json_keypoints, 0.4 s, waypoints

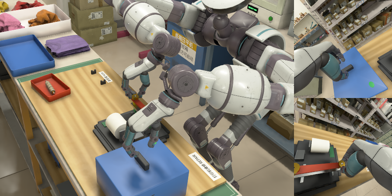R 669 67 982, 0 0 -100, 83 -56 0, 11, tips 15 40 152, 24 77 154, 6 65 150. L 845 402 1048, 0 0 -100, -100 5 0, 42, tips 21 -26 153, 30 -89 154, 6 -89 154. Base. Camera 1302 1101 1815, -46 -68 -57, -84 54 3
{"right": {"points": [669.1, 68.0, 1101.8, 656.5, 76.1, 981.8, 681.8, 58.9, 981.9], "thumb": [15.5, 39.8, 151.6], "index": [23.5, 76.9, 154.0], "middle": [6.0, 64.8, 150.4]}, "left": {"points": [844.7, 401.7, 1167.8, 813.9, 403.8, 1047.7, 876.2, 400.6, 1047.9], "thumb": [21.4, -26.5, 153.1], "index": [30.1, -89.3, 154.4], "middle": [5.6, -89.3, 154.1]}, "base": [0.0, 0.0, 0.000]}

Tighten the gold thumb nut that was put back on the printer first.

{"right": {"points": [671.7, 72.3, 1102.8, 663.7, 77.7, 982.8, 679.7, 65.8, 982.9], "thumb": [31.0, 81.8, 131.8], "index": [29.5, 47.6, 141.4], "middle": [6.8, 60.9, 149.0]}, "left": {"points": [845.7, 403.6, 1166.3, 814.7, 405.4, 1046.3, 877.2, 402.2, 1046.4], "thumb": [22.1, -26.0, 153.1], "index": [30.3, -89.6, 154.4], "middle": [5.5, -89.6, 154.4]}, "base": [0.2, 0.2, 0.000]}
